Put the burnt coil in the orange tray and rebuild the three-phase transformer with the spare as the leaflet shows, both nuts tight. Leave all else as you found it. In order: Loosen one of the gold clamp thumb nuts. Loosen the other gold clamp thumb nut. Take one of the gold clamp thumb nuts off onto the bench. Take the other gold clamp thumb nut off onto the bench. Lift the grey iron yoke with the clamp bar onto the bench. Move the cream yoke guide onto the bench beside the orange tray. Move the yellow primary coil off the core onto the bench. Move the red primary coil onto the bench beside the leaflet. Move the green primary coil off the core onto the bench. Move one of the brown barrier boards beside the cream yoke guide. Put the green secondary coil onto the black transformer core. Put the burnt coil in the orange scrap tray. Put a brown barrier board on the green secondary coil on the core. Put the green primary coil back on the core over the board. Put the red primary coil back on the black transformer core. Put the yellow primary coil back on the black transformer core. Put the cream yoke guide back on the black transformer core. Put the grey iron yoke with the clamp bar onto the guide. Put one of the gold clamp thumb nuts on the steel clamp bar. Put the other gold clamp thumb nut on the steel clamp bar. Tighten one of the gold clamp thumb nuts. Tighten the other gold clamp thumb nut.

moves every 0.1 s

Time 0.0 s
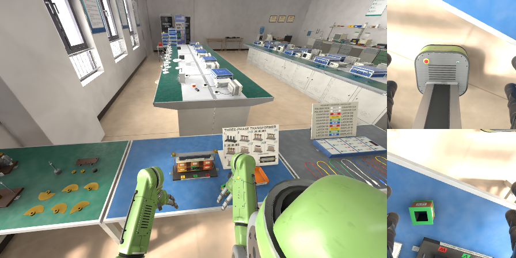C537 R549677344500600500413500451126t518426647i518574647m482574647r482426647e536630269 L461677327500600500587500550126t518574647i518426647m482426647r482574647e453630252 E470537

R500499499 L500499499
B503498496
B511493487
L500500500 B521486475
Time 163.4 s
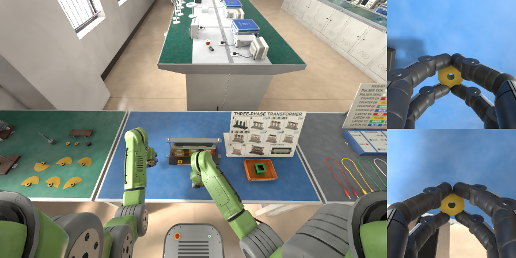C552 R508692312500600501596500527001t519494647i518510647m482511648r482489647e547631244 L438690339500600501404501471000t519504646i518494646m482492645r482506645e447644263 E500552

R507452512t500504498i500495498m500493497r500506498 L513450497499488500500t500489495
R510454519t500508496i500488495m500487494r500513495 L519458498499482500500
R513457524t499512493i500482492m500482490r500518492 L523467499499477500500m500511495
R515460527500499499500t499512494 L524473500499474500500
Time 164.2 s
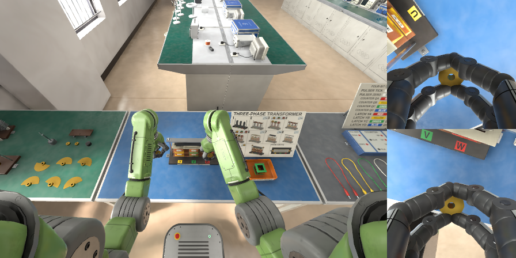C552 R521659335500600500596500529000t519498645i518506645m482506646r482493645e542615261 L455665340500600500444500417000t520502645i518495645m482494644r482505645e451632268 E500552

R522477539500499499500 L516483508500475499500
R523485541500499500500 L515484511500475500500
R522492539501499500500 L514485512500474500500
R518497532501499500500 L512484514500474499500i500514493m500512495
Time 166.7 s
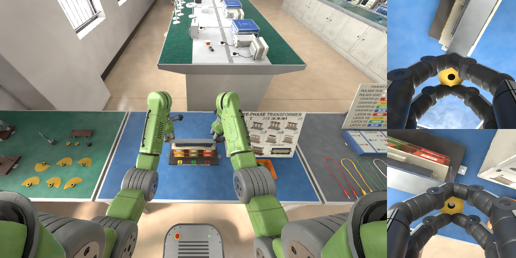C552 R534661358500600500595500532000t519498645i518506645m482506646r482493645e543611282 L466661359500600500538500408000t520502645i518495645m482494644r482505645e456623286 E500552

L500503498e500502499
hold
hold
Lr500486493
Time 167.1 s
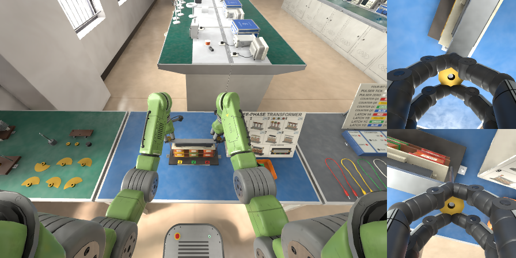C552 R534661358500600500595500532000t519498645i518506645m482506646r482493645e543611282 L466662359500600500538500408000t520502645i518495645m482494645r482505645e456624286 E500552

hold
hold
hold
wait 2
R500502498 L500502499
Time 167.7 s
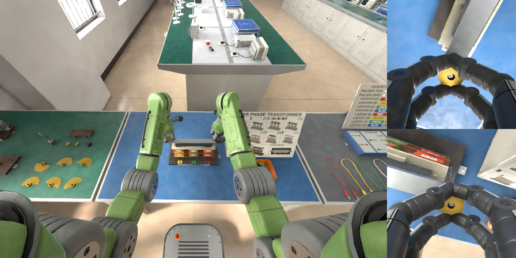C552 R534661358500600500595500532000t519498645i518506645m482506646r482493645e543611281 L466662359500600500538500408000t520502645i518495645m482494645r482505645e456624286 E500552

R500505498500503499500 L500505499500504500500
R500504499500523500500 L500504499501523500500
R500501499501544500500 L500501498500544500500
R500500499500554500500 L501502498500554501500
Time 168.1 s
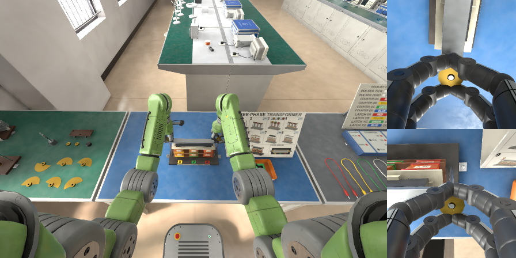C552 R534663358500600501599500488000t520498645i518506645m482505645r482495645e543613282 L466663359500600500495500400000t520501645i518495645m482494645r482505645e456623286 E500552

R500500499500555500500 L501502498500556501500
R500500499500555500500 L501502498500556500500
R500500499500555500500 L501502498499556500500
R500500499501555500500 L501502498499556501500
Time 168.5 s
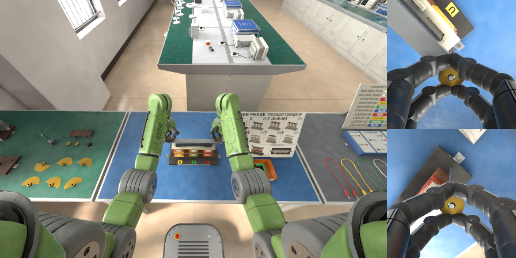C552 R534663358500600500558500419000t520498645i518506645m482505645r482495645e543617283 L466663359500600500423500436000t520502645i518495645m482494644r482505645e456620285 E500552

R500500499501556500500 L501502498500556500500
R500500499500556500500 L501502498500556500500
R499501499500555501500 L501502498500556500500
R499501499500555501500 L501502498500556501500
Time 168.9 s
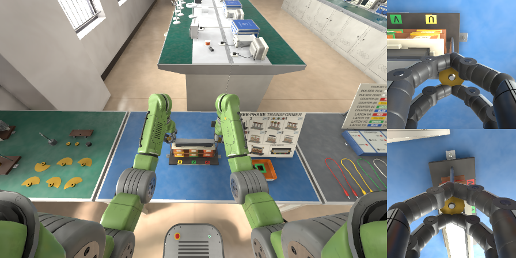C552 R534663358500600501479501402000t520498645i518506645m482505645r482495645e543621284 L466663359500600501401500514000t520502645i518496645m482495644r482506645e455617284 E500552

R500500499500555500500 L500502498500556501500
R499501499500555500500 L501502498499556500500
R499501499500555500500 L501502498499556500500
R500500499500555501500 L501502498500556500500e500484498
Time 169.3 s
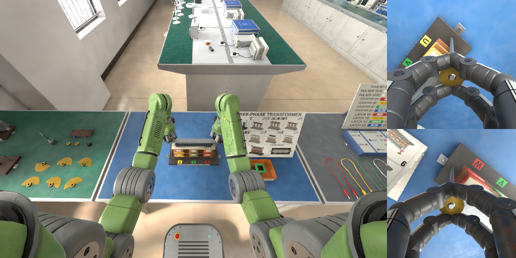C552 R534663358501600501413501450000t520498645i518505645m482505645r482495645e543625285 L466663359500600500444500583000t520502645i518496645m482495644r482506645e455614284 E500552

R500501499500555501500 L501502498500556500500
R500501499500555500500 L501502498500556500500
R499501499500556500500 L501502498500557500500t498491496
R499501499500556501500 L501502498500557500500
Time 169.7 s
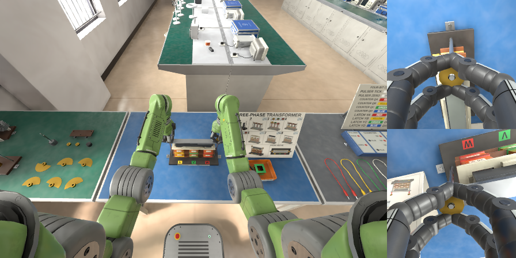C552 R534664358501600501405500531000t520498645i518505645m482505645r482494645e543628286 L466664359500600501524499597000t520501645i518495645m482495644r482505645e455609283 E500552

R500501499500555501500 L501502498500556500500
R500501499500555500500 L501502498500556500500i500515493
R500501499500555500500 L501503498499556500500m500511495
R500501499500555501500 L501503498499556501500
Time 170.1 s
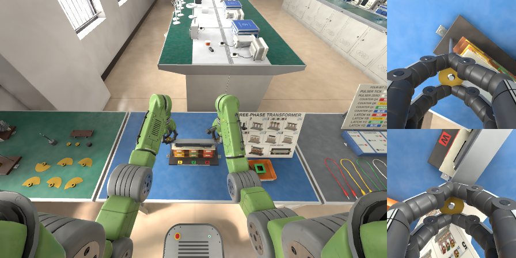C552 R534664358500600500459500591000t520498645i518505645m482505645r482495645e542630287 L466664359500600500588500547000t520501645i518495645m482495644r482505645e455606283 E500552

R500501499500555501500m500487494 L501503498500556500500i500515493e500499501
R500501498500555500500t499502497i500493496m500493496r500507496 L501503498500556500500t499499498i500509496m500505497r500492496e500504500
R499501499500552500500t499491500i500505500m500505500r500496500 L500503498499552500500t499510501i500496500m500495501r500504500
R499501499500532500500t499484501i500513501m500513501r500487501 L500502498499533500500t499517502i500487501m500488502r500513502
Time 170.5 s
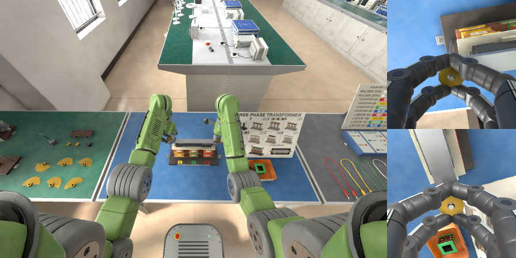C552 R534664358501600500534500594000t519493645i518506644m482507645r482493645e542630287 L466664359500600500596500473000t520505645i518493645m482493644r482507645e455605283 E500552

R499499498500511500500t499484502i500515502m500514502r500486502 L501500498t499518502i500485501m500486502r500514502
Rt499488502i500514502m500513502r500486502 L500499498500502500500t499513501i500486501m500486502r500514502
R500497499500496500500t500496501i500506501m500506501r500494501 L499497499500497500500t499504500i500493500m500492501r500505500
R500498499500478500500t499500500i500501500m500501500r500499500 L499497498500478500500i500499501m500499501
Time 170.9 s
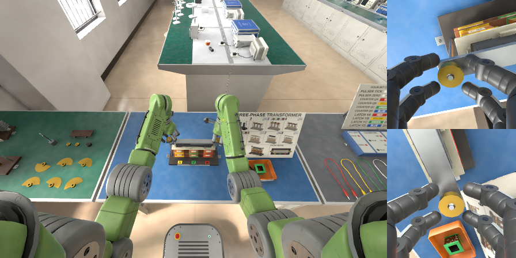C552 R534664358501600500532500595025t519479647i518521646m482520647r482479647e542629286 L466664359500600500597500474026t518521647i518479646m482479647r482520647e455604282 E500552

R500499498500459500500t500502500 L500498498500458500500t500498500i500502500m500502500
R501499498500450500500 L501499498500449500500r500499500
R501499499500449500500i500499500m500499500r500501500 L500499499501448500500
R500499499500449500500 L500500499501447500500
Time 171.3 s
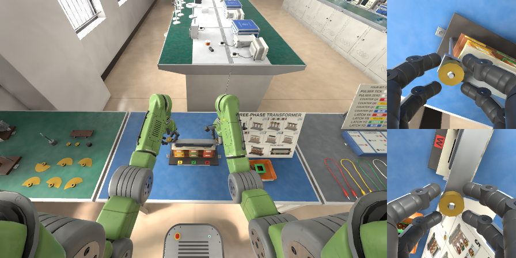C552 R534664358500600500460500592022t518481647i518520646m482520647r482481646e542627285 L466664359500600501588500548022t518519647i518481646m482481647r482519646e455608282 E500552

R500499499500449500500 L500500499500447500500
R500499499500448500500 L500499499500447500500
R500499499500449500500 L500499499500447500500
R500500498500449500500 L500499499500447500500
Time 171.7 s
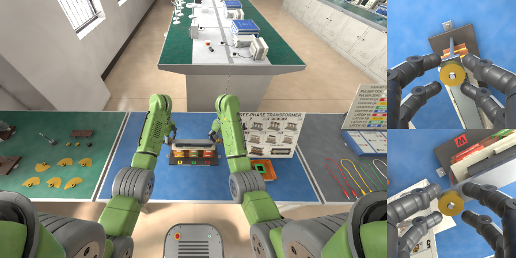C552 R534664358500600500407500537022t518481647i518519646m482519647r482481646e543624284 L467664359500600500526500596022t519519647i518481646m482481647r482519647e455612282 E500552

R500499499500449500500 L500499499500448500500
R500499499500449499500 L500500499500448500500
R500499499500448499500 L500500498500447500500
R500500499500448500500 L500499498500447500500
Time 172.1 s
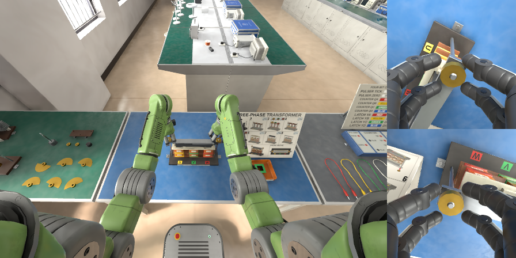C552 R534664358501600500408500460022t518481647i518519646m482519647r482481646e543621283 L466664358500600500449500586022t519519647i518481646m482481647r482519646e456616283 E500552

R500499499500449500500 L500499499500447500500
R500499498500449500500 L500500499501447500500
R500499498500449500500 L500499499501448500500
R501499499500449500500 L500499499500448499500
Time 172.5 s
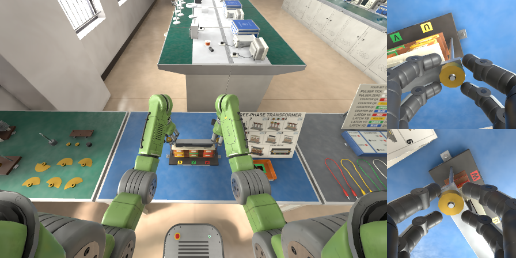C552 R534663358500600500462500408022t518481647i518519646m482519647r482481646e543618283 L467663359500600500403500524022t519519647i518481646m482481647r482519646e456620284 E500552

R500500499500448500500 L500500499500447499500
R500500499500448500500 L500500499500447500500
R500499499500449500500 L500499498500447500500
R500499499500449500500e500496501 L500499498500447500500e500503503
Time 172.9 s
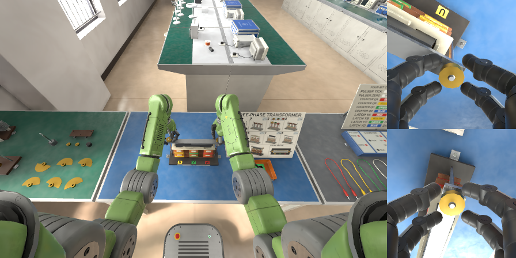C552 R534664358500600500529500404022t518481647i518519646m482519647r482481646e543614282 L467664358500600500410500456022t519519647i518481646m482481647r482519647e456623285 E500552

R500499498501449500500 L500499499500448500500
R500499498501449500500 L500499499500448500500
R500499499500449500500 L500499499501447500500
R500499499500448500500 L500500498501447500500
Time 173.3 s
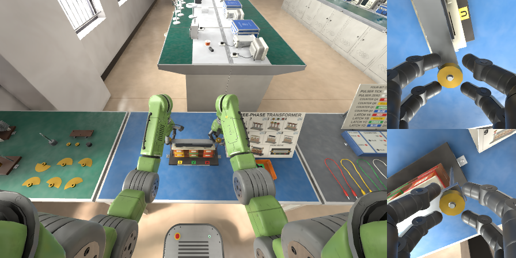C552 R534664358500600500592500461022t518481647i518519646m482519647r482481646e543612282 L466664359499600500479500402022t519519647i518481646m482481647r482519646e456626286 E500552

R500499499500448500500t500503500i500498500m500497500r500502500 L500499499500447499500t500497500i500502500m500503500r500497500
R500500499500449500500t500505500i500496500m500495500r500505500 L500499499500448499500t500495500i500504500m500505500r500495500
R500499499500452500500t500505500i500496500m500495500 L500499499500451500500t500495500i500504500m500505500
R500499498500470500500t500505500i500496500m500495500r500505500 L500499498500469500500t500495500i500505500m500505500r500495500
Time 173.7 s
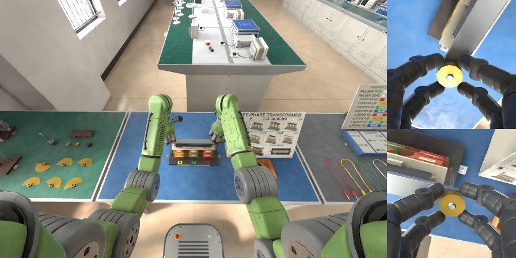C552 R534664358500600500595500531014t518486647i518516646m482515647r482485646e543609281 L467664358500600500550500413014t519514647i518484646m482485647r482515647e456629287 E500552

Rt500505500i500496500m500495500r500505500 L500499498t500495500i500505500m500505500r500495500
Rt500505500i500496500m500495500r500505500 Lt500495500i500505500m500505500r500495500
R500499499501500500500t500505500i500495500m500495500r500505500 Lt500495500i500505500m500506500r500495500
Rt500505500i500495500m500495500r500505500 L500499499500500500500t500495500i500505500m500506500r500495500
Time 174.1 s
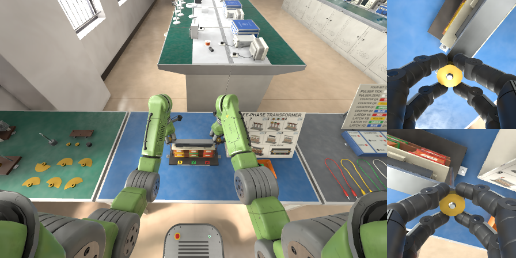C552 R534664358500600501594500534004t518492647i518512647m482511647r482490647e543608281 L467664358500600500553500415004t519508647i518488647m482489648r482510647e456629287 E500552

R500499499500500500500t500505500i500495500m500494500r500505500 Lt500495500i500506500m500507499r500495500
Ri500495500r500506500 Li500506500r500495500
Ri500494499 Lt500497498i500505498r500496498
R500500499500504500500t500505498i500495498m500492497r500506498 L500500498500504500500t500492496i500512494m500513494r500489495
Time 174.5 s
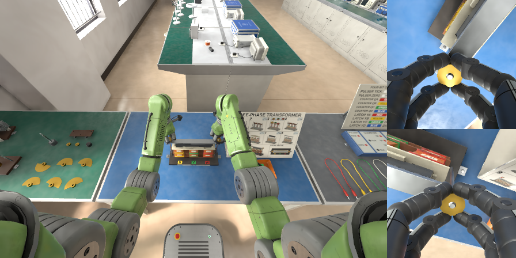C552 R534663358500600500594500534000t519494648i518509647m482509648r482492648e543608281 L467664359500600500553500415000t519506647i518490648m482491648r482507647e456629287 E500552

R500500499500523500500t500508496i500490496m500487495r500511495 L500500498500523500500t500488494i500518491m500520491r500484492
R500500499500543500500t500511494i500486493m500483492r500515492 L500499498500543500500t499487494i500520491m500521490r500483492
R500500499500552500500t499512494i500483492m500481490r500517491 L501499498500552500500i500519491r500484492
R500499499501554500500t499513494i500482491m500480490r500518491 L501499498500554500500
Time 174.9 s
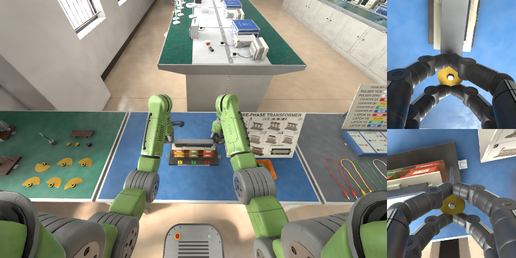C552 R534664357500600500596500472000t519496646i518507646m482506647r482496646e543611281 L466664358500600500493500400000t520501645i518492647m482495646r482504646e456628286 E500552

R500499499501555500500t499512494r500516492 L501498498500555500500
R500499499500554500500i500484492 L501498498500555500500
R500499498500554500500 L502499498500555500500
R500499498501554500500 L502499498500555500500
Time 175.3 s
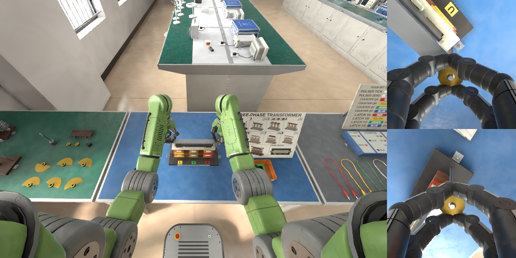C552 R534664357501600500545500411000t520497646i518507646m482505647r482496646e543615281 L466664358500600500423500437000t520501645i518493647m482496646r482505646e456625285 E500552

R500499498501554500500 L502498497500555500500
R500498498500554501500 L501498497500555500500
R500499499500554501500 L501499497500555500500
R500499498500554500500 L502499497500555500500
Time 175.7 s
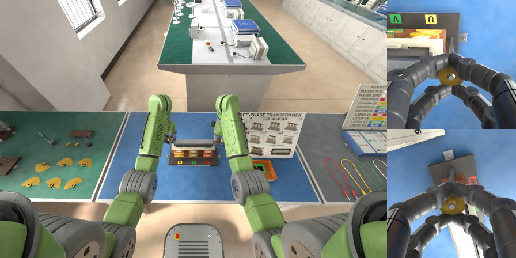C552 R534664357500600500466500406000t520497646i518507646m482505646r482496646e543619282 L466664358500600500401500513000t520501645i518493647m482496646r482505646e456622284 E500552

R500498498500554500500 L501499497500555500500
R500499499500554500500 L501499497500555500500
R500499498500555500500 L501499497500555501500
R500498498501554500500 L501499497500555501500
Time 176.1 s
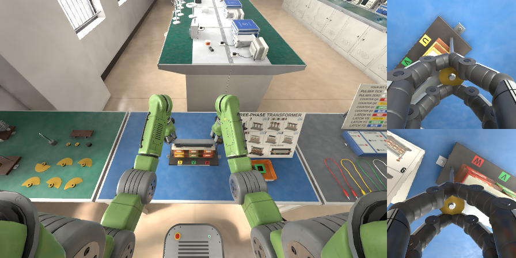C552 R534664357500600500408500461000t520497646i518506646m482504646r482496646e543623283 L466664358500600500442500581000t520501645i518494646m482497646r482506646e456619283 E500552

R499499498501554500500 L500499497500555500500
R499499498500554500500 L500498497500555500500i500516492m500514493r500484492
R500499499500554501500 L500499497500555500500
R500499498500554501500 L500499498500555500500
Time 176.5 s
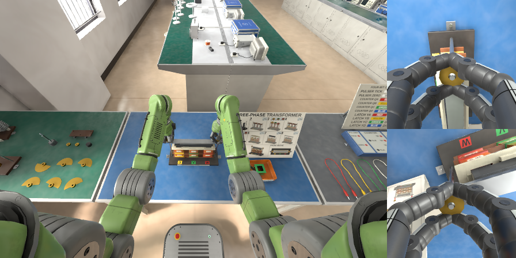C552 R534664357500600500409500541000t520497646i518506646m482504646r482496646e543626284 L466664358500600500520500598000t520501645i518494646m482498646r482506646e455615282 E500552

R500498498500554500500 L501499498500555500500
R499499499500554500500 L501499498500555500500
R499499498501554500500 L501499498500555500500
R499498498501554500500 L501499498500555500500
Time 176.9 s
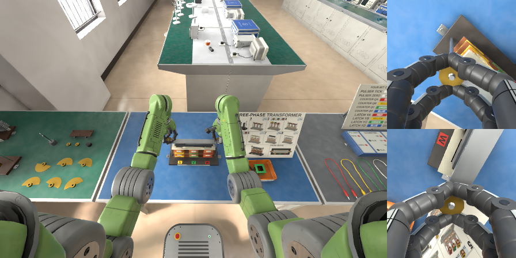C552 R534664357501600501467500594000t520497646i518506646m482504646r482496646e542629285 L466664358500600500585500552000t520501645i518493647m482498646r482505646e455611282 E500552

R499499499500554501500 L501498498500555500500
R499499498500554501500m500485492r500515492 L501499497500554500500m500514492
R499498498500554500500t499504497i500492496m500492495r500508495 L501499497500554500500t499498498i500510494m500507495r500491495
R499499499500550500500t499492500i500504499m500505499r500495499 L501499498500551500500t499509500i500498498m500494499r500504499e500479500
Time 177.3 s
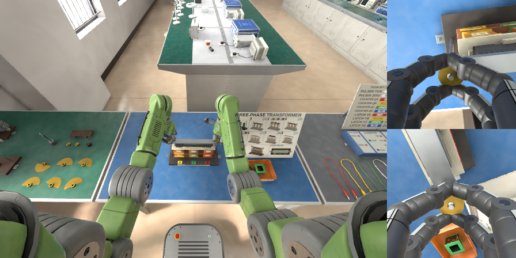C552 R534664357501600500546500589000t520496646i518506646m482505646r482495646e542629286 L466664358499600500597501474000t520501645i518492646m482497646r482505646e455608282 E500552

R499499499501532500500t499485500i500512500m500514500r500487500 L501499498500532500500t499517502i500490500m500485501r500513501
Rt499485501i500514501m500515501r500485501 L501498498500512499500t499518502i500488501m500484501r500514501
R499498498t499488501i500513502m500514501r500486502 Lt498515501i500489500m500484501r500512501
R500499499500496500500t499496501i500506501m500506501r500492501 L499499499500496500500t499505500i500493500m500489500r500505500
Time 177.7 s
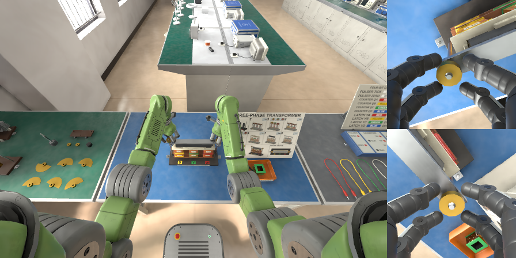C552 R534665358501600501561499579024t519480647i518520647m482520647r482480647e542630286 L467665358500600500590500457025t518521646i518480646m482480646r482519646e455604282 E500552

R500500499500477500500i500501500m500501500r500498500 L499500499500476500500t499500500i500499500m500497500
R500499499500456500500t500501500i500499500r500501500 L500499499500456500500m500502500
R501499498500447500500r500502500 L500499499500447500500t500498500i500502500
R501499498500445500500m500499500 L500499498500445500500
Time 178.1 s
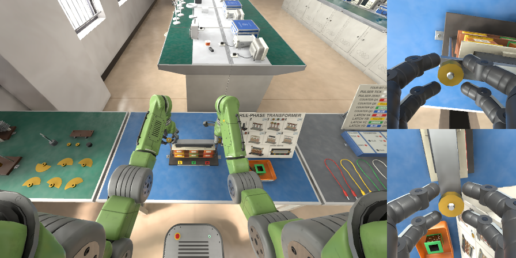C552 R534665357500600501502499600023t518480647i518519647m482520647r482480647e543629285 L467665358500600500598500520023t518519646i518480647m482480646r482519646e455607282 E500552

R500499499500445500500 L500499498500445500500
R500499499500445499500 L500499499500445500500
R500499499500445499500 L500500499500445500500
R500499499499446500500 L500500499500445500500
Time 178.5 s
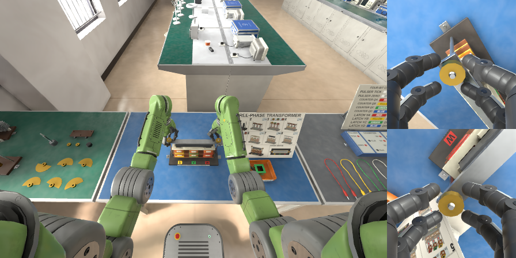C552 R534665358500600500427500568023t518481647i518519647m482519647r482481647e543626284 L467665358500600500551500586023t518519646i518480647m482481646r482519646e455611282 E500552

R500499499500446500500 L500499499500445500500
R500500499500445500500 L500499499500444500500
R500499499500445500500 L500499499500444500500
R501499498500445500500 L500499499500445500500
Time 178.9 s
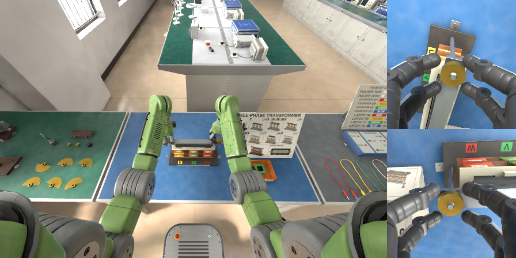C552 R534665358500600500400500492023t518481647i518519647m482519647r482481647e543623284 L467665358500600500470500595022t518519646i518480647m482481646r482519646e455615283 E500552

R501499499500446499500 L500500499500445500500
R500499499500446499500 L500500499500445500500
R499499499500445500500 L500499499500445500500
R500499499500445500500 L500499498500445500500
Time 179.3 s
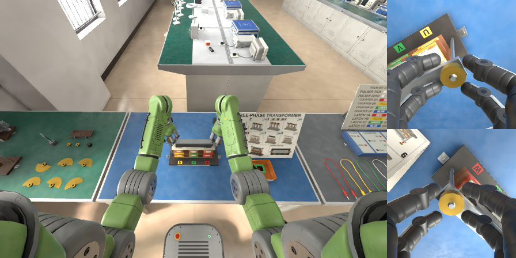C552 R534665358500600500438500421023t518481647i518519647m482519647r482481647e543620283 L467665358500600500409500542022t518519646i518480647m482481646r482519646e456619284 E500552

R501499499500446500500e500497500 L500499498500445500500e500504503
R500499498500446500500 L500500499500445500500
R500499499500445500500 L500500499500445500500
R500499499500445500500 L500499499500445500500
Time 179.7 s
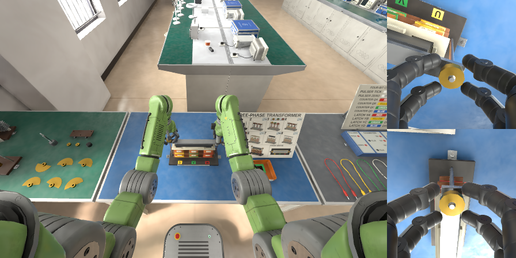C552 R534664358500600500516500401023t518481647i518519647m482519647r482481647e543617282 L467665358500600500408500461022t518519646i518480647m482481646r482519646e456622284 E500552

R500500499500445500500 L500499499500445499500
R500500498500445500500 L500499499500445499500
R500499498500445500500 L500499498500445500500
R500499499501446500500e500496500 L500499498500445500500e500503502
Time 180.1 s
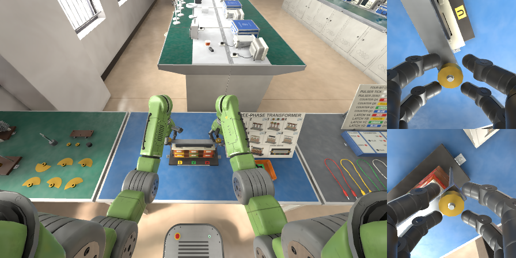C552 R534665358500600500584500445023t518481647i518519647m482519647r482481647e543613282 L467665358500600500467500406022t518519646i518480647m482481646r482519646e456625285 E500552

R500499499501446500500e500501500 L500499499500445500500e500499501
R501499499500445500500t500503500i500497500m500497500r500503500 L500499499501445500500t500498500i500503500m500502500r500498500
R501499499500445500500t500505500i500495500m500495500r500505500 L500499499501445500500t500495500i500505500m500504500r500495500
R500499499500449500500t500505500i500495500m500495500r500505500 L500499499500448500500
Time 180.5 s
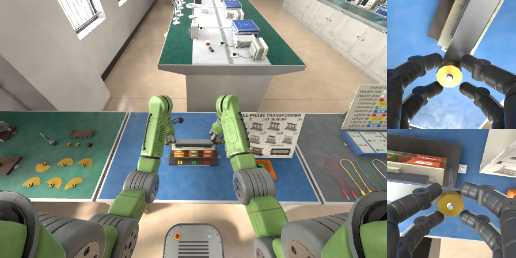C552 R534665358500600500597500524016t518484647i518516647m482516647r482484647e543612281 L467665359500600500547500412016t518516646i518483647m482483646r482517647e456627286 E500552

R500499499500468500500t500505500i500495500m500494500r500505500 L500499499500468500500t500495500i500505500m500504500r500495500
R500499499500489500500t500505500i500495500m500494500r500505500 L500499499500489500500t500495500i500505500m500504500r500495500
Rt500505500i500495500m500494500r500505500 Lt500495500i500505500m500504500r500495500
Rt500505500i500495500m500494500r500503500 Lt500495500i500500499m500504500r500495500
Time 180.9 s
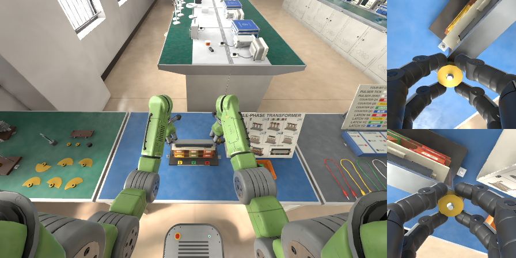C552 R534665358500600500591500541005t519489647i518511647m482511648r482488647e543611281 L467665358500600500563500423007t518510646i518487647m482487646r482511647e456628286 E500552

R500500498t500500499i500495500m500499500r500500499 Lt500495500i500499499m500504500r500495500
Rt500499499i500495500m500500499r500500499 Lt500495500i500499500m500499500r500499500
Rt500504498i500497498m500493497r500505498 L499500498t500497499i500508498m500505498r500495498
Rt500509497i500491495m500487495r500512496 Lt500495496i500515495m500511495r500490495
Rt500513495i500486492m500481492r500517493 Lt500495496i500515494m500513495r500489495
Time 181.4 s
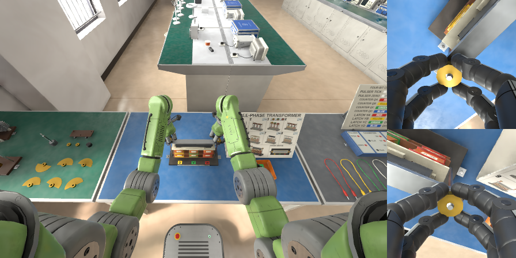C552 R534665358500600500591500541000t519492646i518507646m482509647r482489646e543611281 L466665358500600500563500422001t518506646i518489646m482489646r482508646e456628286 E500552

Rt499508497i500490495m500486494r500513495 Lt500493496m500512495r500490495
L500498497t500492496i500511495m500511495r500491496
Lt500491496i500514494m500513494r500488494
R500498499500512500500 L500498497500512500500
